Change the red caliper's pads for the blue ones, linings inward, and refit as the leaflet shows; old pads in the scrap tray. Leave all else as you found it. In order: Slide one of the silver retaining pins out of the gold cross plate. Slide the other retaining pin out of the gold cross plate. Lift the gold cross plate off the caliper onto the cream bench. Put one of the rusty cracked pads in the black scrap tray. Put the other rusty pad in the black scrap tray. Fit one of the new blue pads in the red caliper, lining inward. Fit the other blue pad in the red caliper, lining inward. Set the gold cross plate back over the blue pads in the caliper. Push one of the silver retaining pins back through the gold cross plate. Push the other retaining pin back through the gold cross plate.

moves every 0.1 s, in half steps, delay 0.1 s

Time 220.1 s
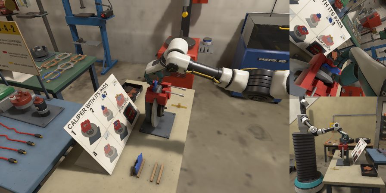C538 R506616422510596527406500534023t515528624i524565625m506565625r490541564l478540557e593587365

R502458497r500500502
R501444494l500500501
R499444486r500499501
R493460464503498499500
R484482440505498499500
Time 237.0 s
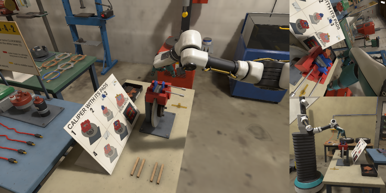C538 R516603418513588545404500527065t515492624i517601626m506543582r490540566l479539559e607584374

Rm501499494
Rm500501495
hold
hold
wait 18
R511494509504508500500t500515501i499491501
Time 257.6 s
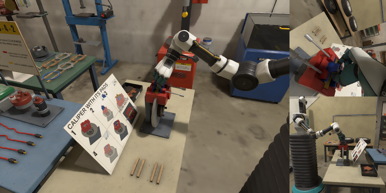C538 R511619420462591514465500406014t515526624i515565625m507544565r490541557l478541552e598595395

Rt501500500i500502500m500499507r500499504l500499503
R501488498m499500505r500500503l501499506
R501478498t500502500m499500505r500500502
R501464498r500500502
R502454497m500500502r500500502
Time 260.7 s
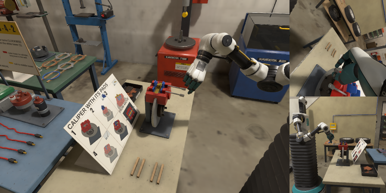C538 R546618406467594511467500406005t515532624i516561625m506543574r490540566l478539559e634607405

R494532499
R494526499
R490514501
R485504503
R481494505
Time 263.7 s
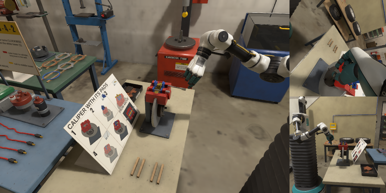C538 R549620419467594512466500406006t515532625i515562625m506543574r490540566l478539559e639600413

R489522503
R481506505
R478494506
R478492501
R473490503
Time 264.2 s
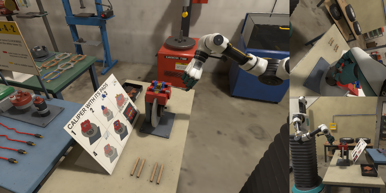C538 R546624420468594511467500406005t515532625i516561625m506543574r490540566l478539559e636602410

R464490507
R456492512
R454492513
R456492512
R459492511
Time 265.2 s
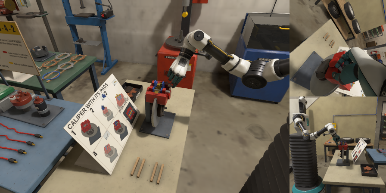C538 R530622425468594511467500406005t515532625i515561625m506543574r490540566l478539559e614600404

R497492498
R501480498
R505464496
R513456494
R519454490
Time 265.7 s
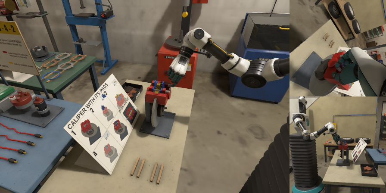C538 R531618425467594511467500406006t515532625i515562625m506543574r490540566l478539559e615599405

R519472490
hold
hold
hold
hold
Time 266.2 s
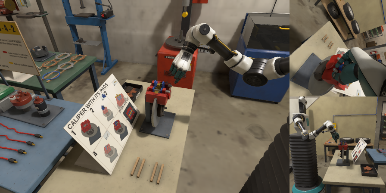C538 R533615424468594511467500406006t515532625i515562625m506543574r490540566l478539559e617599407

R502482497t500488500i500512500
R503464495t500477500i500523500
R508444486
R512432475
R517428462
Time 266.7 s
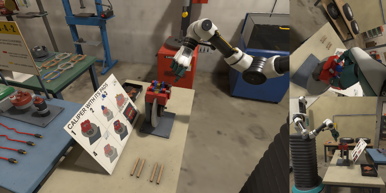C538 R534608423467594511467500406036t515512625i515583626m506544574r490540566l478539559e616597408

R522428453
R523432451
R523436456
R518448464
R513464473
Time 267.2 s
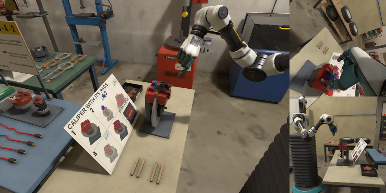C538 R539592412467594512467500406040t515509624i515585625m506544574r490540566l478539559e618594411

R506480485
R502490492
hold
hold
hold
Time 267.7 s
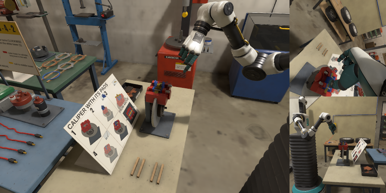C538 R540590411468594511467500406040t515509624i515585625m506544574r490540566l478539559e617594411

hold
hold
hold
hold
hold
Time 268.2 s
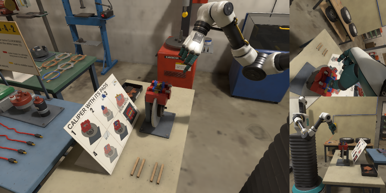C538 R540590411468594511467500406040t515509624i515585625m506544574r490540566l478539559e617594411

done
